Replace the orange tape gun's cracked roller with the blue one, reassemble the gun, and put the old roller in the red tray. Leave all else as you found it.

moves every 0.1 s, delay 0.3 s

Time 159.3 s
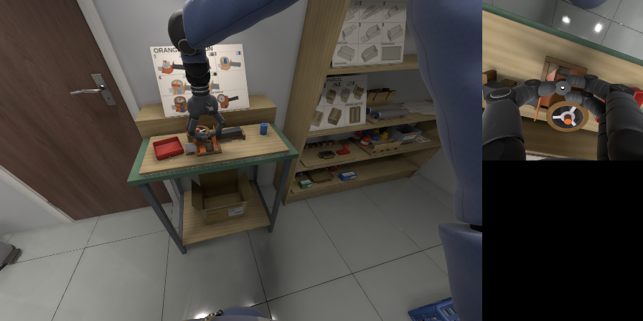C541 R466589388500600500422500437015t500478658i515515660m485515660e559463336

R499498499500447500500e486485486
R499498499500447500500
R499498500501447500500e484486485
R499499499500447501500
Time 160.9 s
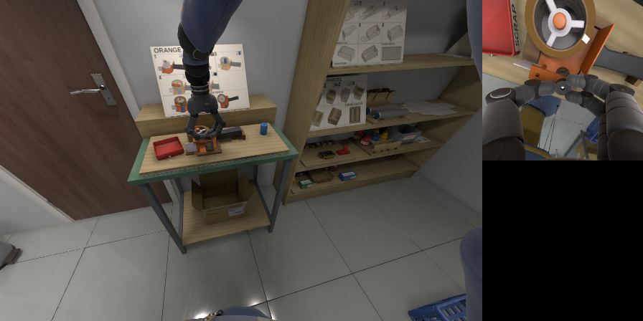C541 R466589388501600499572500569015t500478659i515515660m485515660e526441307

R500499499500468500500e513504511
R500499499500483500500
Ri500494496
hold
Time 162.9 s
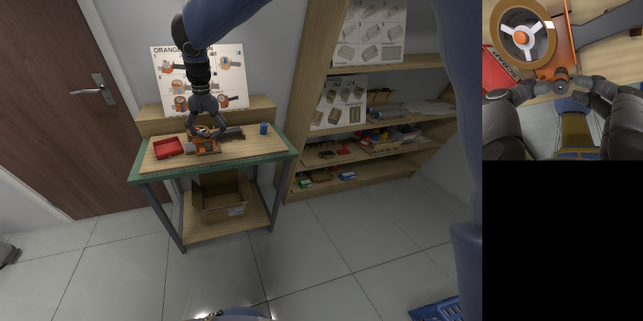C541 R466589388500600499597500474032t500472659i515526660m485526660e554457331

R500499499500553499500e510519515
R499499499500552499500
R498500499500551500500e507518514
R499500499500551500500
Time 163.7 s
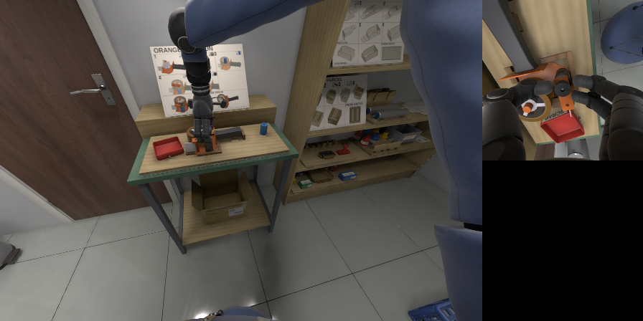C541 R466589388499600500477500403032t500472659i515526660m485526660e564471343

R499499499500549500500e504517511
R500499500500550500500
R499499499500550500500
R498500499500550500500e501516510
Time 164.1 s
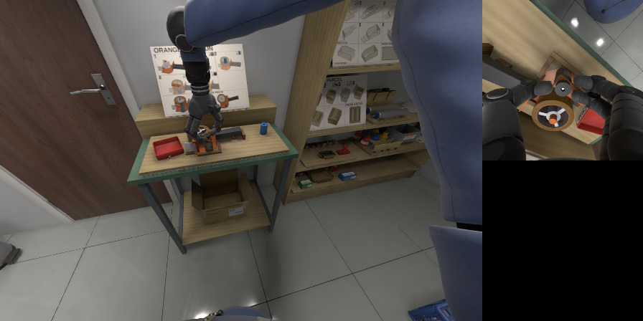C541 R466589388499600501420500440032t500472659i515526660m485526660e566476346

R499500498500550499500
R499499498500551499500
R499499499500551500500e502516509
R499499499500550500500
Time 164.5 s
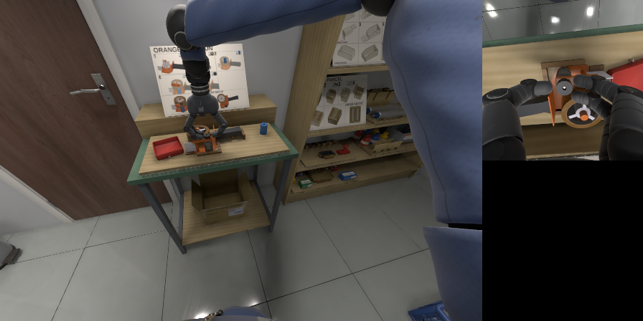C541 R466589388500600501400500510032t500472659i515526660m485526660e567482350

R499499499500544500500e497499500
R499500499500537500500e493482490
R499498499500523500500e493481490
R499498499500509500500
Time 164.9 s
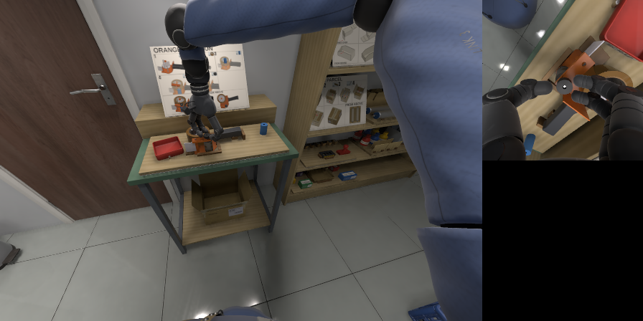C541 R466589388500600500432500573032t500472659i515526660m485526660e568486352

hold
hold
hold
hold
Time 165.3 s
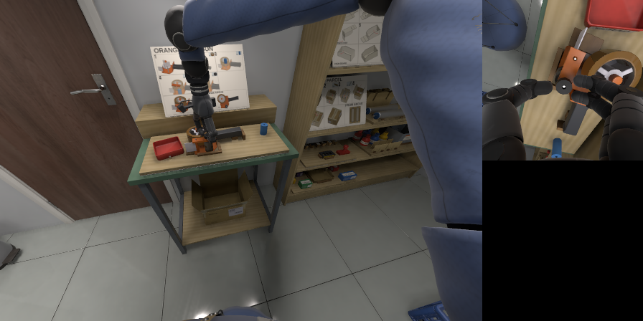C541 R466589388501600500449500586032t500472659i515526660m485526660e566481349

Rt500505500i500495500m500495500
Re497496497
R498499499m500495500
R498498498t500503500i500495500m500495500
Ri500495500m500495500
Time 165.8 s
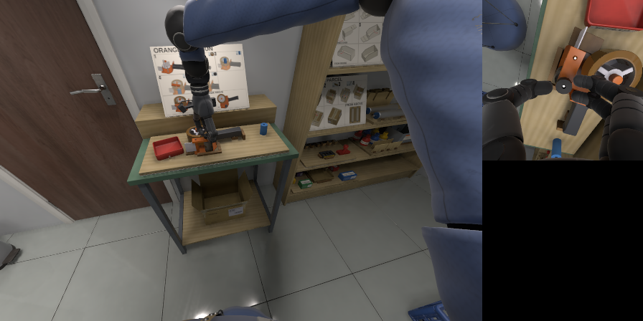C541 R466589388500600500448500586028t500474659i515524660m485524660e566480348

Rt500503500i500495500m500495500
Rt500500499i500501500m500495500
Rt500499500i500501500m500495500
Rt500501499i500498499m500499499
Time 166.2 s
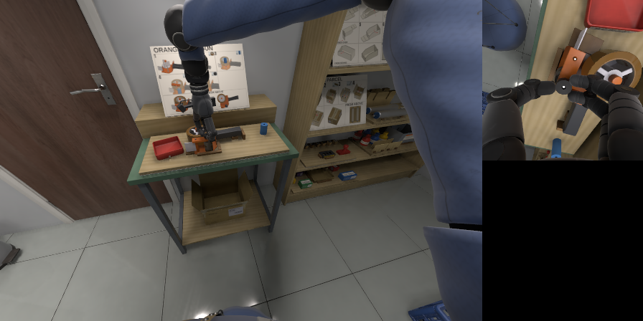C541 R466589388501600500448500586019t500478659i515520660m485518660e565479348

Rt500504498i500495498m500498498
Rt500506497i500494498m500497497
Rt500505498
Rm500496498e498497499
Re496494497
R498499499500497500500e496493496
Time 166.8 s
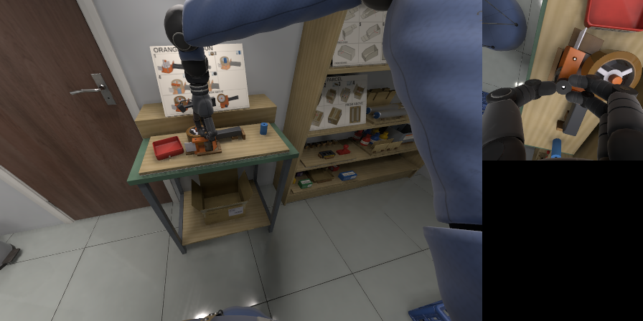C541 R466589388501600500448500586016t500479658i515518660m485516660e566479348

R498499499500490500500t500505498e496494496
R498498499500478500500
R499499499500464500500
R499499499500454500500i500495498m500496498e494487491
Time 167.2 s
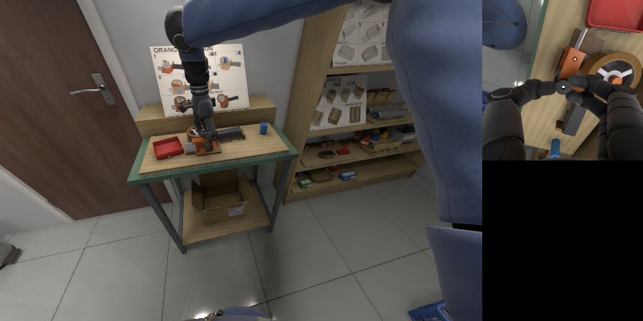C541 R466589388500600500443500582015t500479658i515518660m485516660e564476346

R499498499501453500500t500506497i500494498m500495498e496491494
R499498498501455500500t500507497
R499498499500455500500
R498498499500453500500e492487490
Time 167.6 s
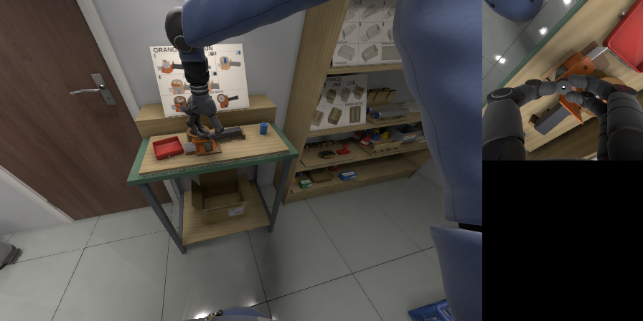C541 R466589388500600501406500535015t500479658i515518660m485516660e563471343

R498498499500451500500
R499498498500449500500e490484488
R499499499500448500500
R499498499501447500500e489484486
